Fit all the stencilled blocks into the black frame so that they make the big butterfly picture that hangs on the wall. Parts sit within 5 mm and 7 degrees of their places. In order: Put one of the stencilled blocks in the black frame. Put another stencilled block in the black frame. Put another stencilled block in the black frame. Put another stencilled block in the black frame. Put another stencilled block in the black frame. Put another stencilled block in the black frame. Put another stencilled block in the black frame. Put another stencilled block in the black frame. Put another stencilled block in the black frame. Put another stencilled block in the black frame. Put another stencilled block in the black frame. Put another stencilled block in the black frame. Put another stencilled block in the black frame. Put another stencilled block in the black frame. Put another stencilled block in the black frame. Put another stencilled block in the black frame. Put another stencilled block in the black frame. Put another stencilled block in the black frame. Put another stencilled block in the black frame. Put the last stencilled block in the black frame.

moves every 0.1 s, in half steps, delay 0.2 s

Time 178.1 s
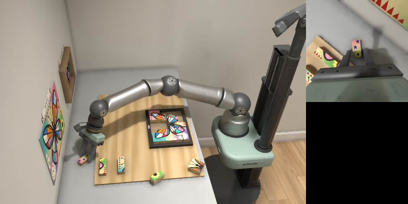C539 R427763476471590467425500566040e519717545

hold
hold
hold
hold
R500490500
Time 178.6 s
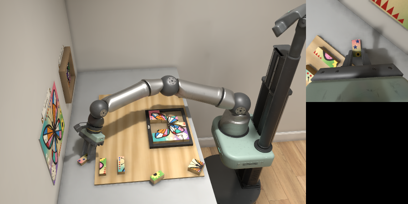C539 R427763476471590467425500566026e519717545

R502476501
R510452507500504500500
R524434518500508500500
R551436540500512500500e530432575
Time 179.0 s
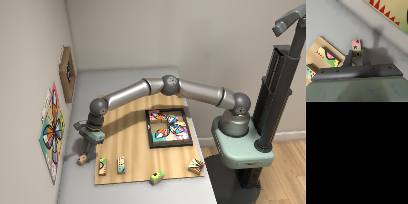C539 R428758477471590467426500567026e520714545

R578452560500514500500e546420607
R593474574500518500500e563416613
R599492575501520498500e576418601
R601500576501522498500e584420583
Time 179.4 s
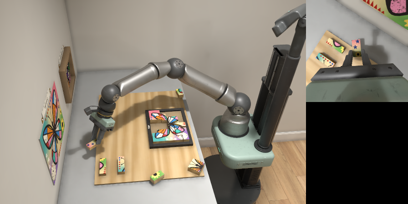C539 R443747489466590471434499575026e531696565

R600502577499524497500e594422568
R600502577499528497500e602426551
R600500577501528498500e608428539
R600500577500528500500e614430526
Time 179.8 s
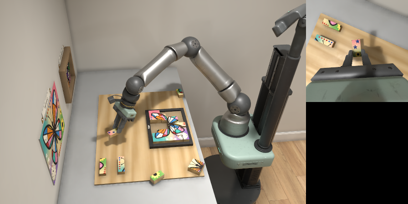C539 R465747505462590478450500586026e551679580

R598500577500528500500e619436515
R598500574501526498500
R596502573499526497500e612464516
R598502574499524497500e595498557
